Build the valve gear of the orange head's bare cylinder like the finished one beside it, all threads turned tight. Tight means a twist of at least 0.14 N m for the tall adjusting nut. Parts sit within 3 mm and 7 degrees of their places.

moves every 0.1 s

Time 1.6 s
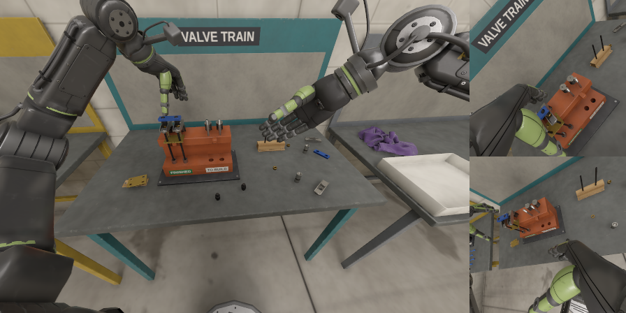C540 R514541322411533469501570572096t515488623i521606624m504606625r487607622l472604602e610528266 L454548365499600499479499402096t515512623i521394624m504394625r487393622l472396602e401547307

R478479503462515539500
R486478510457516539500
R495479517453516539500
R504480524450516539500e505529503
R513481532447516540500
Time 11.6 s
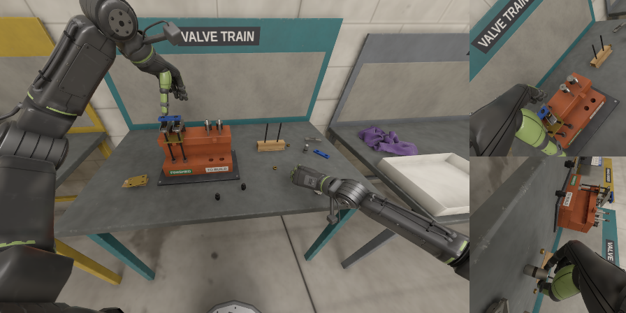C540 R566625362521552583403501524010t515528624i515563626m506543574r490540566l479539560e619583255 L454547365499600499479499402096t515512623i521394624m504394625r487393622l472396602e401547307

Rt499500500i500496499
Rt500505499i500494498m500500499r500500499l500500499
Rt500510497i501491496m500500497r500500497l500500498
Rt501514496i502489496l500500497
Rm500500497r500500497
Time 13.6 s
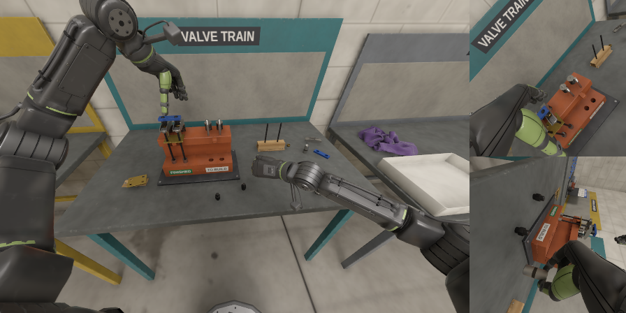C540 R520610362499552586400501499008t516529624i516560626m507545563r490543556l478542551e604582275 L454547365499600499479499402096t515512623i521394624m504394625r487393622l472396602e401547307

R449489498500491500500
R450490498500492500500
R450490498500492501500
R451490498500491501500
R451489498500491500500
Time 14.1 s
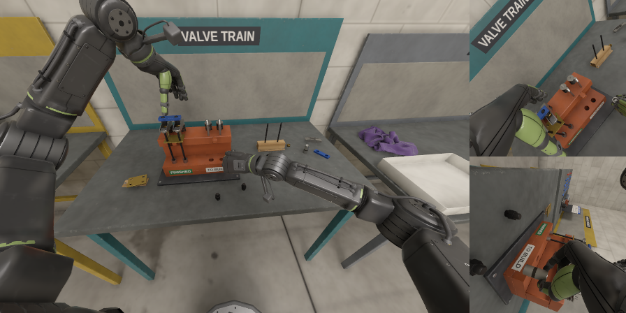C540 R492606361485552584402501482008t516529624i516560626m507545563r490543556l478542551e588579288 L454547364499600499479499402096t515512623i521394624m504394625r487393622l472396602e401547307

R453490500500492500500
R461492505501494501500
R471496511501496501500
R483499518500497500500
R493501524
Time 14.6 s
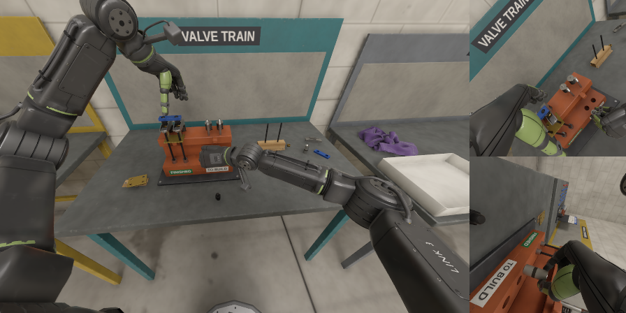C540 R473603367477552582404501472008t516529624i516560626m507545563r490543556l478542551e571572295 L454547364499600499479499402096t515512623i521394624m504394625r487393622l472396602e401547307

R498503526
R499503524
R499502517
R500501510
R500500503
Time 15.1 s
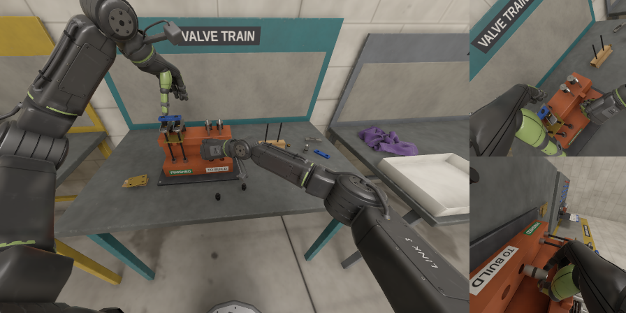C540 R471605378476552582404501471008t516529624i516560626m507545563r490543556l478542551e562574296 L454547364499600499479499402096t515512623i521394624m504394625r487393622l472396602e401546307

hold
R501498498
hold
hold
R502499496502500500500
R503500495503500501500
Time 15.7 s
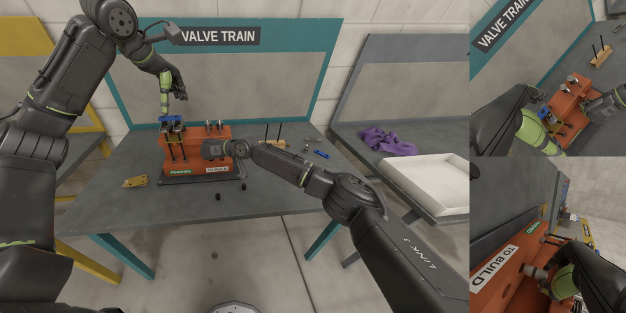C540 R472605378476551583404502471008t516529624i516560626m507545563r490543556l478542551e562574296 L454547364499600499479499402096t515512623i521394624m504394625r487393622l472396602e401546307

R502501496
R502501498
R501501498
R501501498
R501502498
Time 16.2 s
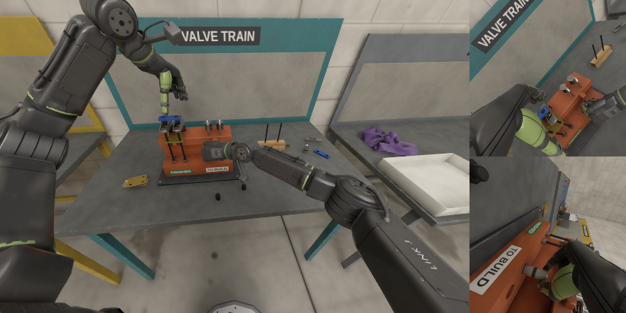C540 R472607378476550583404501471008t516529624i516560626m507545563r490543556l478542551e563575296 L454547364499600499479499402096t515512623i521394624m504394625r487393622l472396602e401546307

R501501498
R501500498
hold
hold
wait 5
R502504497
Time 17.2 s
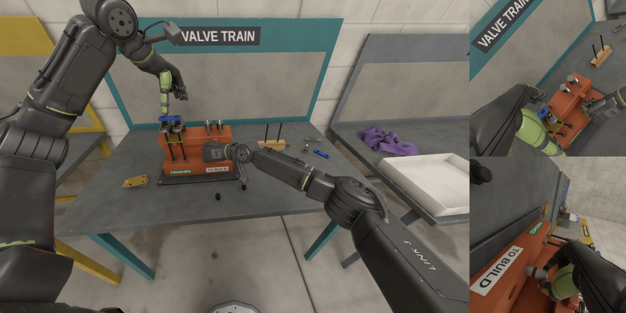C540 R472608378476550583404501471008t516529624i516560626m507545563r490543556l478542551e563576296 L454547364499600499479499402096t515512623i521394624m504394625r487393622l472396602e401546307

R502510497
R502514498
R502514499
R502511498
R502506498
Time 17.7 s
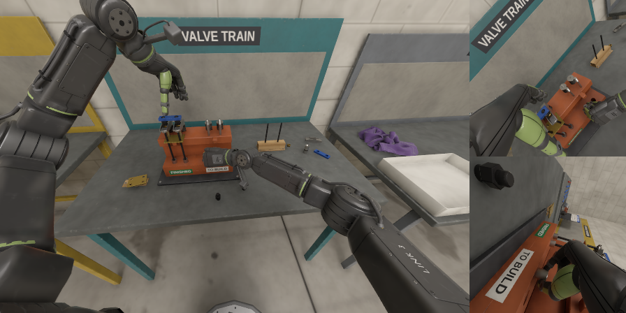C540 R472614377475549583404501471008t516530624i516561626m507545563r490543556l478542551e562581295 L454547364499600499479499402096t515512623i521394624m504394625r487393622l472396602e401546307

hold
R502500497500501500500
hold
hold
Rt501509498i501490497
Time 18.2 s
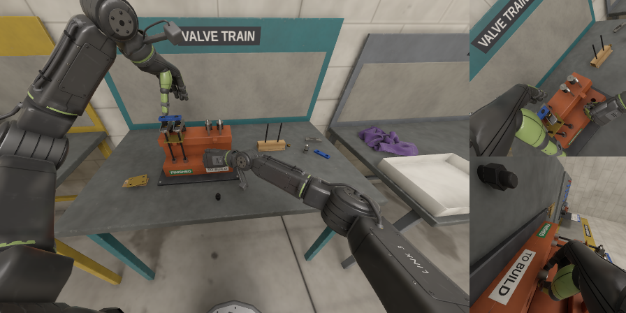C540 R472615377476549584404501472008t516530624i516561626m507545563r490543556l478542551e563581294 L454547364499600499479499402096t515512623i521394624m504394625r487393622l472396602e402546307

R502498498t500503499i500497499
R502495498t500499500i500501500
R501492497t500497500i500503500e500493502
R501486496t500494500i500504500e502489503
R501481493t500492500i500509499m500498503r500498504l501498502e505488503
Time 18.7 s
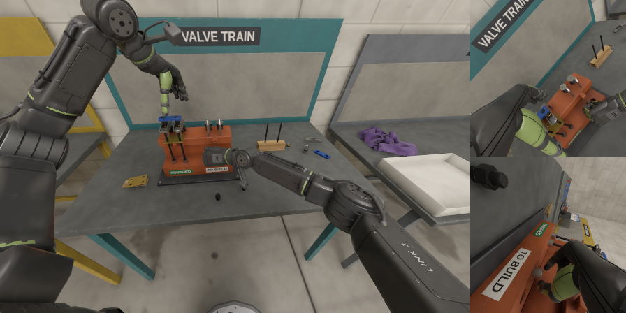C540 R473611377476549584404501472014t516526624i516565626m507545563r490543556l478542551e563578295 L454548364499600499479499402096t515512623i521394624m504394625r487393622l472396602e401547307

R501478480500499500500t499497500i499506499m500499504r500499503l500499503e516483502
R503477467m500499509r500498507l501498506e526483499
R510479463m500499507r500500504
R518482466i500499500m500500503r500499503l500499502
R531487475499502501500m500500502r500500502l500500502
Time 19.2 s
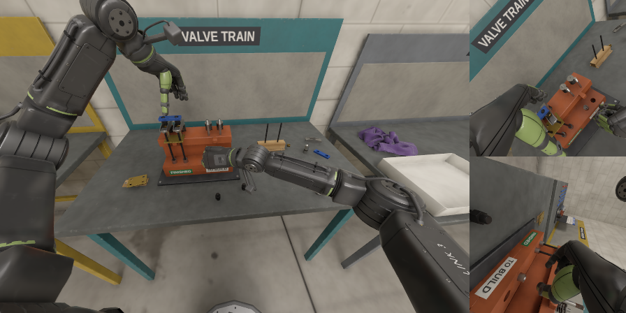C540 R478601362476549584404501472018t515524624i515570625m507543571r490541563l478539557e577573294 L454547364500600499479499402096t515512623i521394624m504394625r487393622l472396602e401547307

R543491483499504500500m500500502r500500502
R550494488500504500500r500500502
R553495490500503500500m499501502r500500502l500500502
R555495490500504500500
R555495490500504500500r500499501
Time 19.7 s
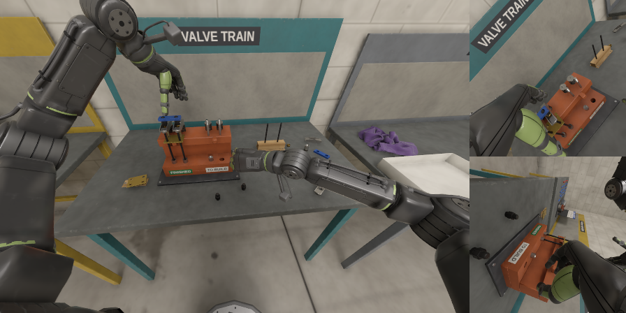C540 R506598356483549585402501480018t515524624i515570625m506543574r490541565l478539560e599572282 L454547364499600499479499402096t515512623i521394624m504394625r487393622l472396602e401547307

R554495490499504500500r500499501
R554495491499504500500
R555496491500504500500
R554496491500504500500
R554495491500504499500
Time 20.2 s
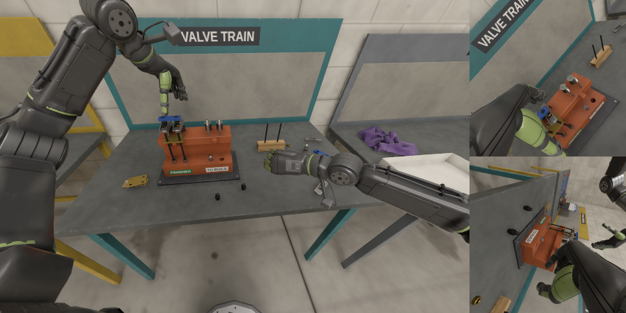C540 R535596351489550586401500487018t515524624i515570625m506544574r490540566l478539560e618566265 L454547365499600499479499402096t515512623i521394624m504394625r487393622l472396602e401547307

R554495491500504499500e522492465
R555496491500504500500e520495463
R555496491499504500500
R554496491499505499500
R554496491500505499500
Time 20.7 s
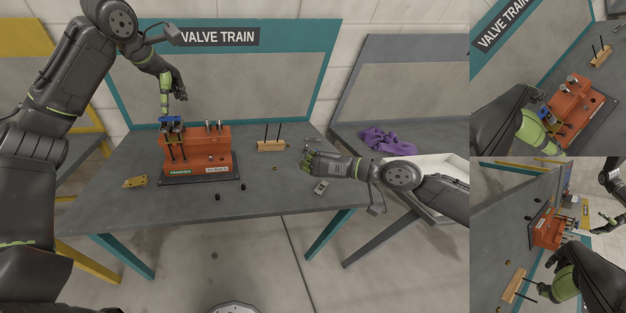C540 R565595347496551586400501494018t515524624i515570625m506544574r490540566l478539560e628564245 L454548365499600499479499402096t515512623i521394624m504394625r487393622l472396602e400547307

R554496491500504500500
R554496491500504500500
R554496491500504500500
R554496491499504499500e504495479
R553496491499504499500e503493483
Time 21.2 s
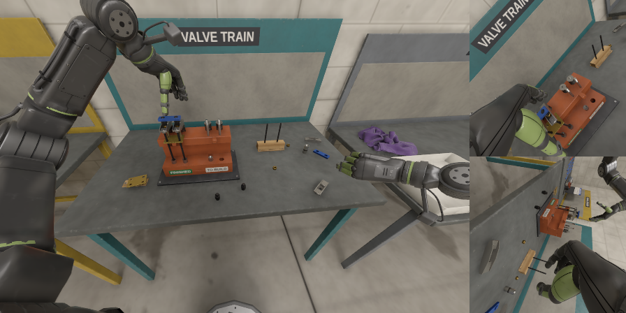C540 R595593342501551586400500501018t515524624i515570625m506544574r490540566l478539560e631564230 L454547365499600499479499402096t515512623i521394624m504394625r487393622l472396602e400547307

R554496491500504500500e502495485
R553496491500504500500
R553496491500504499500
R551497492499504499500
R547496492499504500500
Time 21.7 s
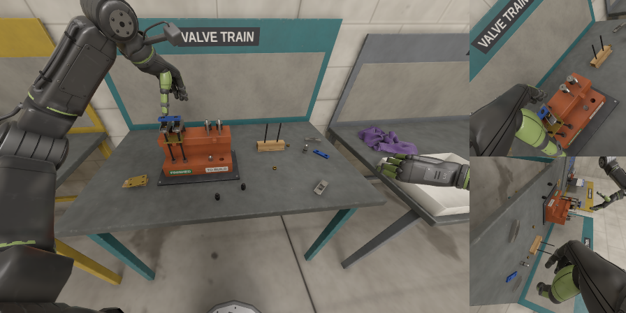C540 R623591338507552585400500508018t515524624i515570625m506544574r490540566l478539560e632563224 L454548365499600499479499402096t515512623i521394624m504394625r487393622l472396602e400547307

R535497494500503500500
R522498496500502499500
R510498498
R502498499500501500500
hold
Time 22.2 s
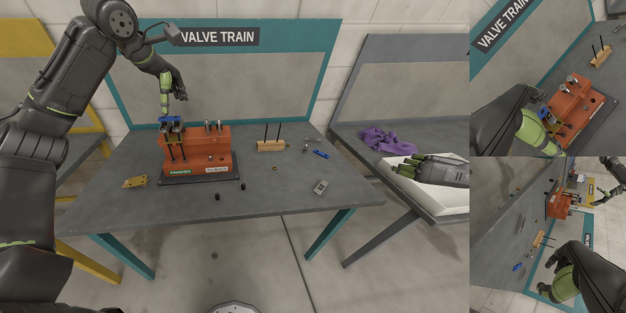C540 R632591337509552585401500511018t515524624i515570625m506544574r490540566l478539560e632563224 L454548365499600499479499402096t515512623i521394624m504394625r487393622l472396602e400547307

hold
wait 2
R498499499
R497499500
hold
hold
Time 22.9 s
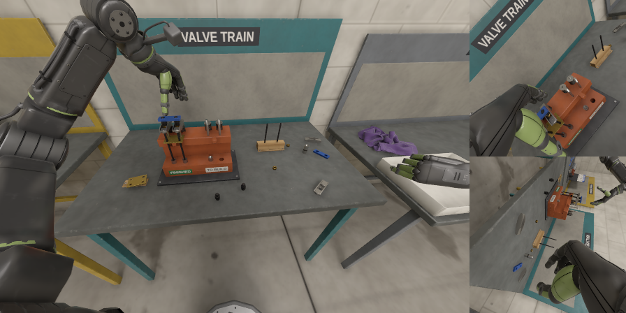C540 R632591337510552585401500511018t515524624i515570625m506544574r490540566l478539560e632563224 L454548365499600499479499402096t515512623i521394624m504394625r487393622l472396602e400547307

R499498499
hold
B502499503
B508496514
B517492530
B526488546
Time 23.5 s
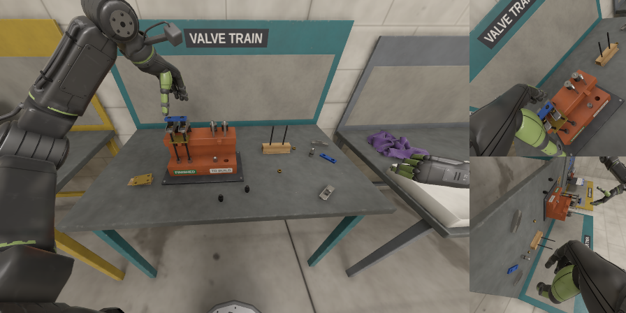C540 R632590338510551585401500511018t515524624i515570625m506544574r490540566l478539560e632563222 L454547365499600500479500402096t515512623i521394624m504394625r487393622l472396602e402547310

B533486557
B538484565
B540483568
B539483567
L497499498 B534485561
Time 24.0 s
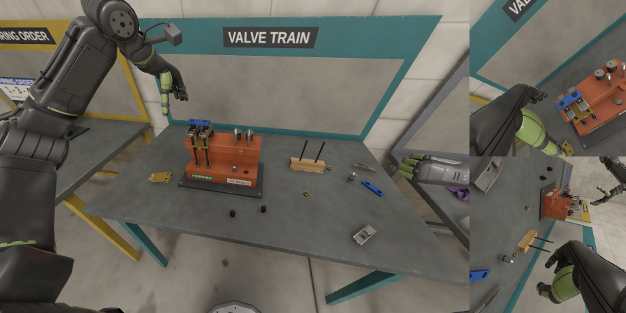C540 R631592337509552585401500511018t515524624i515570625m506544574r490540566l478539560e630563219 L453548365499600499479499402096t515512623i521394624m504394625r487393622l472396602e400547307

B529488551
B521491537
B512495520
hold
hold
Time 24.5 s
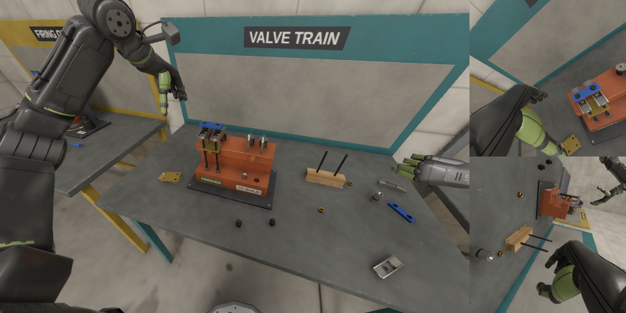C540 R631591336510552585401500511018t515524624i515570625m506544574r490540566l478539560e631563222 L453548364499600499479499402096t515512623i521394624m504394625r487393622l472396602e399547306

hold
hold
hold
hold
hold
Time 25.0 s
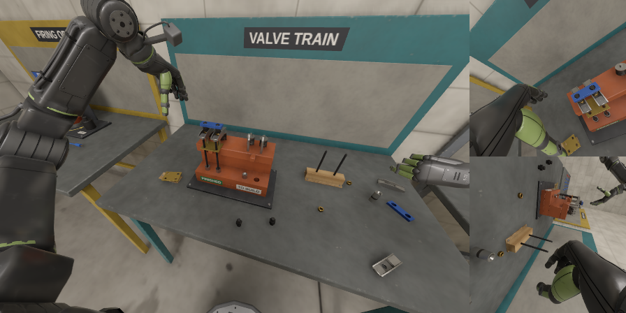C540 R632591337510552585401500511018t515524624i515570625m506544574r490540566l478539560e631563224 L454548365499600499479499402096t515512623i521394624m504394625r487393622l472396602e400547307

hold
hold
hold
R500502499500498500500t500492500i500508500 L497505500500503500500
R500508500500496500500 L494513500500508500500
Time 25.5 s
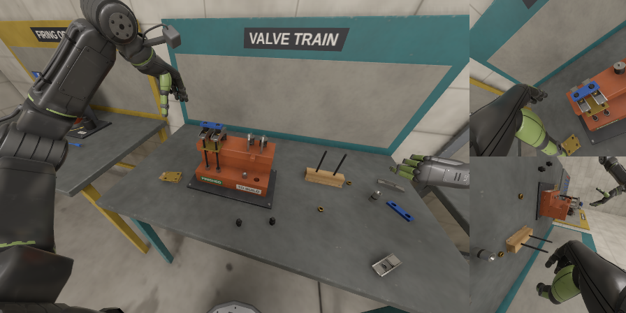C540 R632592337508552585400500509023t515521624i515573625m506544574r490540566l478539560e631563224 L453549365499600499476499403096t515512623i521394624m504394625r487393622l472396602e400547307

R501515500500492500500 L489525500500515500500
R502521499500489500500 L485536500500521499500
R503524499500488500500 L482543501500525499500
R502523500500488500500 L481544501501527499500
R501518499500490500500e494515522 L481545501501528499500
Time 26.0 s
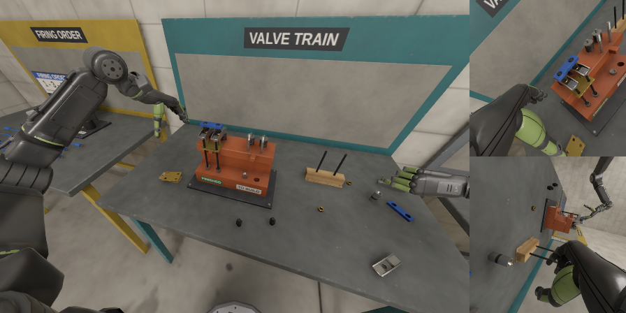C540 R633604337490551585401499489030t515516624i515578625m506544574r490540566l478539560e630569234 L445570365500600500438500422096t515512623i521394624m504394625r487393622l472396602e389559299

R501511499500494500500e495511515 L481546500500528500500
Re497506506 L481546500500528500500
L481545501501528499500
L481545501501527500500
R499499499 L482546501500527500500
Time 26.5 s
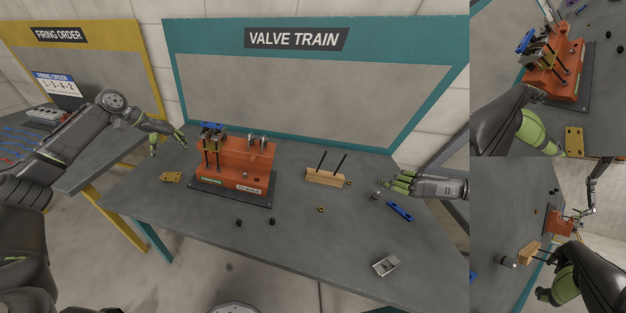C540 R633606337487551585401499485030t515516624i515578625m506544574r490540566l478539560e629572237 L435595366501600500407501463096t515512623i521394624m504394625r487393622l472396602e386569294

L482546501500528500500
L483545501501528500500
L485543500501524500500
L487541500500520500500e516509512
L492532500500512500500e511505508
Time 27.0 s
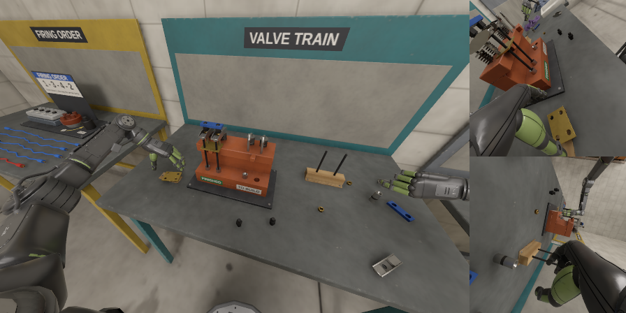C540 R633606337487551585401499485030t515516624i515578625m506544574r490540566l478539560e629572237 L428619367502600498400502506096t515512623i521394624m504394625r487393622l472396602e393576299

L497521500501505501500e506505503
L499510499501501501500
hold
hold
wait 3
L499498498
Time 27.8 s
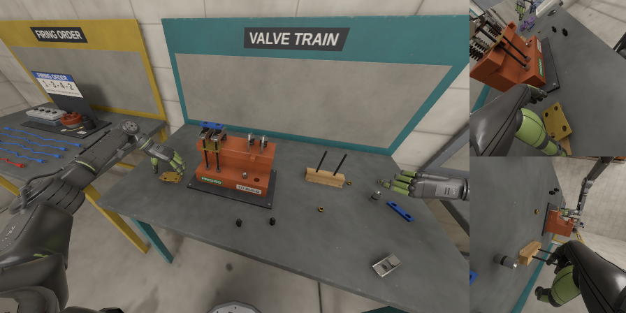C540 R633606337487551585401499485030t515516624i515578625m506544574r490540566l478539560e629572237 L427624367501600499400501508096t515512623i521394624m504394625r487393622l472396602e394577299

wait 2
L500499499
hold
Rt500506500i500495500 L500500499t500495501i500505501m500506500r500506500l500504502
R499504499 L501508499t500489501i500512501m500512500r500512500l500509505
R499512499i500495500 L502516499500499500500t500488501i500514501m500512500r500512500l500508504
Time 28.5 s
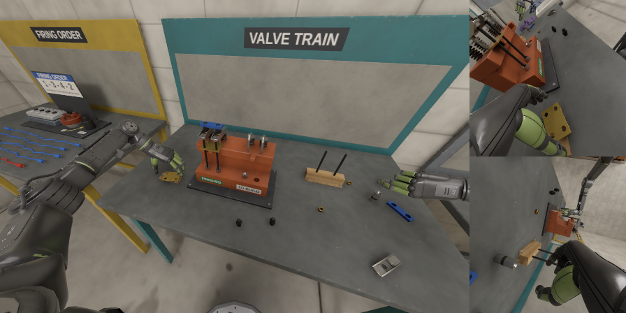C540 R633607337487551585401499485024t515520624i515575625m506544574r490540566l478539560e629572237 L427625367501600499400501508092t515507624i521400625m504399625r488399622l472399604e394578299

R500521499i500498500e495515504 L501517500t500487500i500512500m500512500r500512500l500506503
R500528499t500506499i500494499m500500499r500500498l501500499e493521505 L500513499t500497500i500499500m500501500r500506500l501505502
R499531498t500501500i500498500m501500500r499500500l501500500e493520506 L500507499t500494500i500502500m500502500r500507500l501507503
R499527498t500505499i500494499m500500499r500500499l501500499e493518506 Lt500492500i500505500m500503500r500505500
R500519499t500498500i500501500m500500501r500500501l500499500e493514506 Lm500505500r500501500l500504501
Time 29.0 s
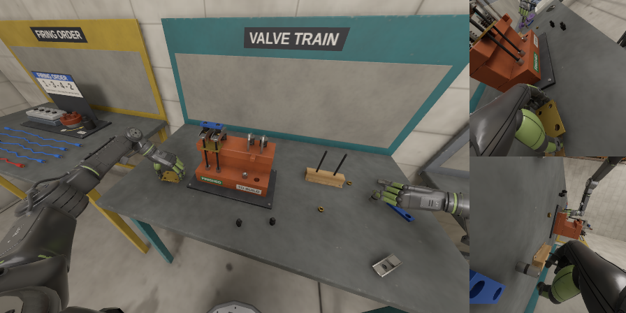C540 R633621337487551585401499485017t515525624i515570625m506544574r490540566l479539559e626581239 L428631367501600499400501507071t515495624i521410626m504409625r488411622l473410609e395580299

R500512499e495510505 Lt500492500i500505500r500501500l500503500
R499504499 Lt500490500i500506500m500504500r500502500l500503500
R499501499 Lt500489500i500507500
Lt500488500i500508500m500505500l500502500
Rl500501500 Lr500502500
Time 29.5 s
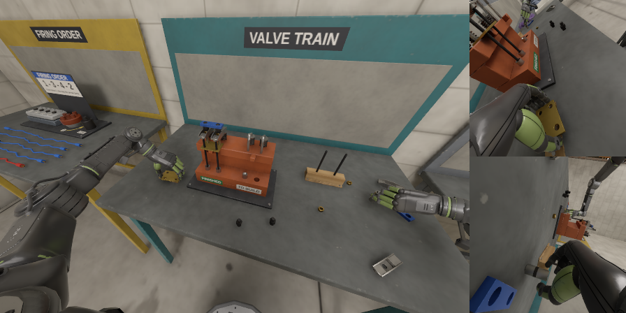C540 R633624337487551585401499485019t515523624i516571625m506544574r490540566l479538559e624584240 L428631367501600499400501507067t515493624i521412625m504411626r488412622l473414609e395580299

hold
Lt500491500i500505500m500505500r500501500l500503500
Rt500504500i499497500 Lt500495500i500503500m500503500
R499498499 Lt500498500i500501500m500501500l500501500
Ri500497500 Lt500501500i500498500m500497500r500498500l500497500
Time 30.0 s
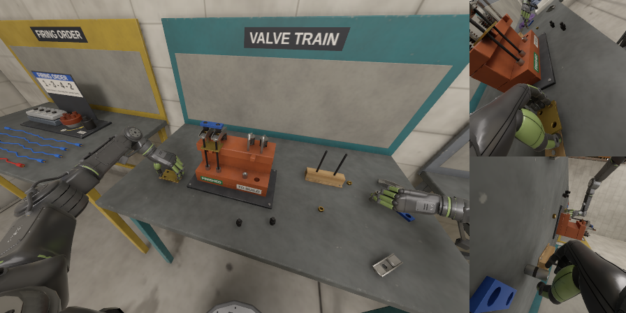C540 R633624337487551585401499485016t515526624i515569625m506543574r490540566l478539559e625584240 L428630367501600499400501507059t515490625i521417625m504415625r488414622l473418609e395580299

R500498499t500503500i500496500 Lt500503500i500495500m500495500r500496500l500494500
Rt500503500 Lt500505500i500493500m500493500r500494500
Ri500496500 Lt500516500i500484500m500484500r500488500l500489497
Rt500503500i500496500 Lt500514500i500488500m500484500
Ri500496500 Lt500509499m500493499l500491497
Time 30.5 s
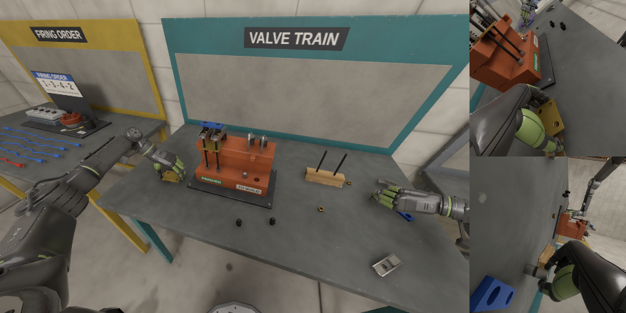C540 R633624337487551585401499485010t515529624i515565625m506543574r490540566l478539559e624584240 L428631367501600499400501507089t515504625i521401626m504399626r487402622l473406607e395580299

Rt500503500i500496500 Lm500501500l500495498
Rt500501500i500499500 Lm500504500
Rt500505499i501495499m500500498r500500499l501500499
Rt500509497i501491497m500500497r500500497l501500497 Lt500494500i500505500m500506500r500506500l500505502
R499496499t501510497i502490497 Lt500487500i500511500m500512500r500512500l500510504
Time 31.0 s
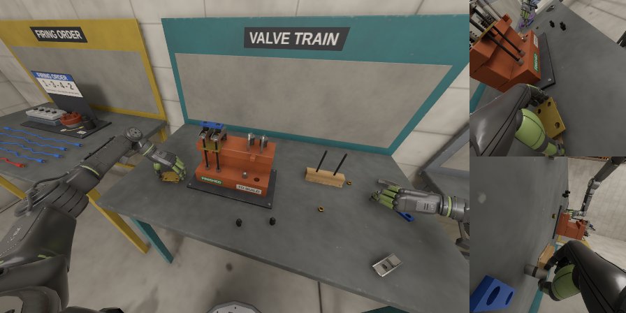C540 R633624337487551585401499485008t515531624i516563625m506544573r490540565l479539558e625584240 L428631367501600499400501507088t515504624i521402626m504401625r487401622l472402606e395580299

R499492499t501511497i502489497m500500497r500500497 Li500511500m500512500r500512500
R500487499m500500497r500500497l500500498 Lt500499500i500498500m500499500r500503500l500501501
R496483499m500500497l500500498 Lt500494500i500501500m500499500r500501500l500502501
R482483498500501500500m500500497r500500497l500501498 Lt500489500i500504500m500501499
R465486498500502500500i501490497m500500497r500500497l501501498 Lt501487500i500507500
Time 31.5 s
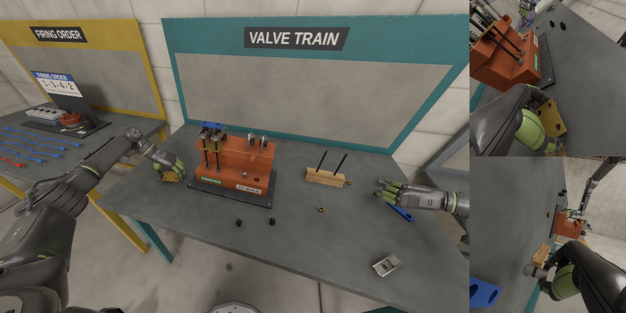C540 R630618336488552585401499486007t515531624i516562625m506544568r490540561l479540555e626582236 L428631367501600499400501507071t515495624i521409626m504408625r487410622l472410609e395580299

R453489497501503500500 Lt500488500i500507500m500505500r500502500
R448490496501503500500m500500497r500501497l500501498e506490475 Lt500488500l500502500
R445490497500503500500e505488482
R445491497500503500500
R445492497501503500500m500501498r499501499l500501498
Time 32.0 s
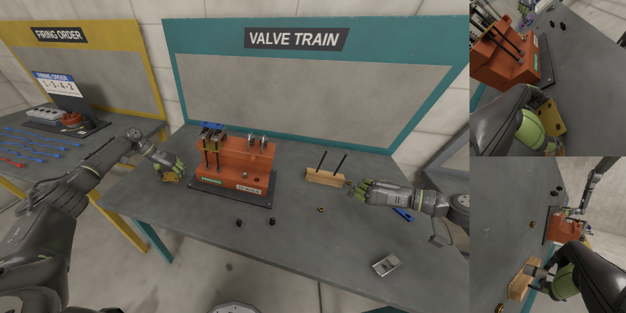C540 R603614336494552585400500492007t515531624i516562625m506544565r490541557l479541552e629577224 L428631367501600499400501507070t515494624i521410625m504410625r487410622l472413609e395580299

R446491497501503500500
R445491497500503501500
R447490497500503501500t501511497r500502499
R447491497500503501500
R448491497e499495520
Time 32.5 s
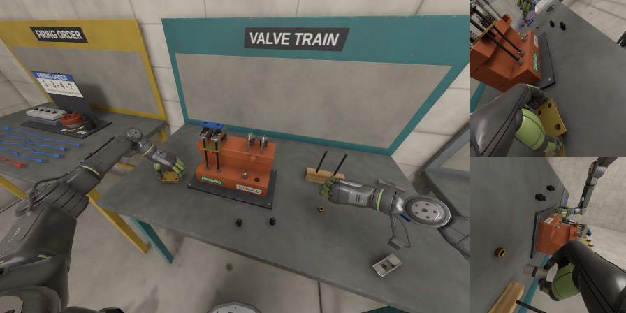C540 R575610335499552585400500499008t516531624i516562625m506545563r490543556l478542551e630576227 L428631367501600499400501507070t515494624i521410625m504410625r487410622l472413609e395580299

R450492497500502500500
R453492497500502500500
R452493496500503501500e487526525
R450493497500503501500
R448493498500504500500
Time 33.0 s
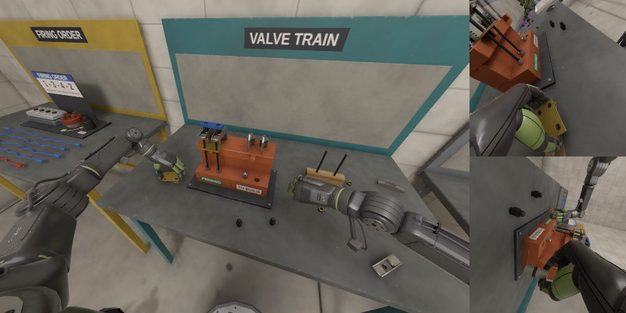C540 R548607334503552585400500504008t516531624i516562625m506545563r490543556l478542550e624584241 L428631367501600499400501507070t515494624i521410625m504410625r487410622l472413609e395580299

R448492498500504500500
R448491498500504500500
R449492498500504500500
R455493500500503500500
R465496506500502500500
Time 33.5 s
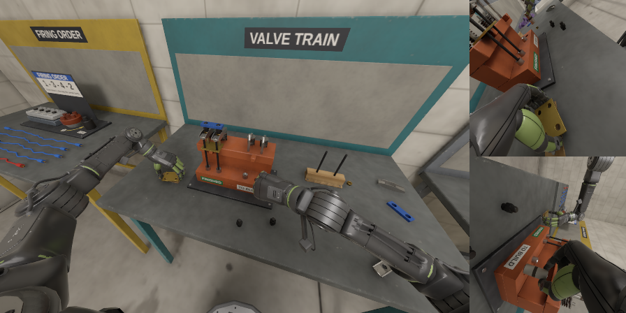C540 R521603333510552585401501511007t516531624i516562625m506545563r490543556l478542550e605600262 L428631367501600499400501507070t515494624i521410625m504410625r487410622l472413609e396580299

R481499514
R496502521501501500500
R506503525
R509504525
R508502521
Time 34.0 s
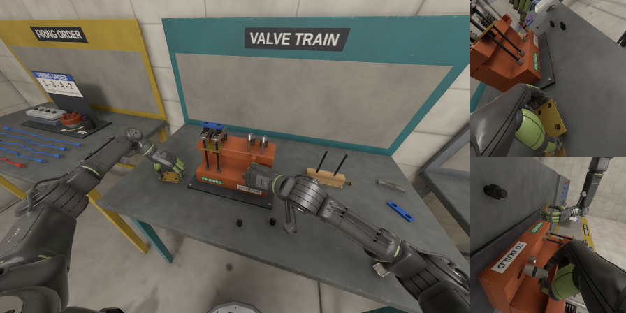C540 R518604345511552585401501513007t516531624i516562625m506545563r490543556l478542550e599600268 L428631367501600499400501507070t515494624i521410625m504410625r487410622l472413609e396580299

R506501514
R504500507
hold
R501499499
hold
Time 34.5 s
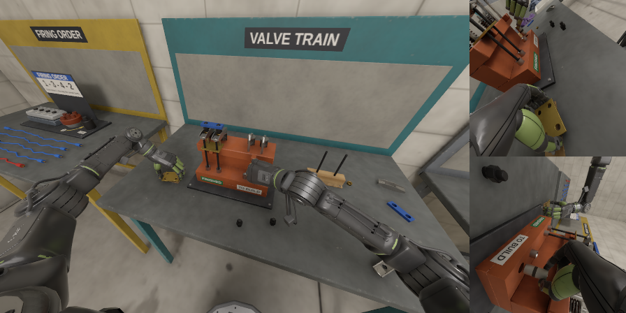C540 R519605349511551585401501512007t516531624i516562625m506545563r490543556l478542550e599599269 L428631366501600499400501507070t515494624i521410625m504410625r487410622l472413609e396580299

hold
hold
Rt502511497i501490497
R502499498 L502498498
hold
hold
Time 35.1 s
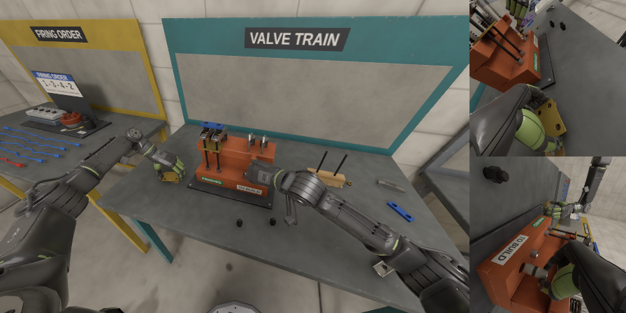C540 R519605349511551585401501512008t517531624i516562625m506545563r490543556l478542550e599599268 L428631366501600499400501507070t515494624i521410625m504410625r487410622l472413609e396580299

hold
R502500498
R503502498501500499500
R502503498
R501504499
